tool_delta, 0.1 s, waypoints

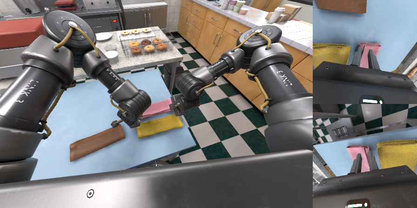R 104 536 358, -13 89 44, 25 46 -85, 20. L -127 534 292, -12 89 44, -25 -45 86, 20. Base. Head -6 54. Camera 1422, 0 81 58, 100 0 0

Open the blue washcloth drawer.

R500499496497500500500 L500500497502500500500 B499500500 E497499
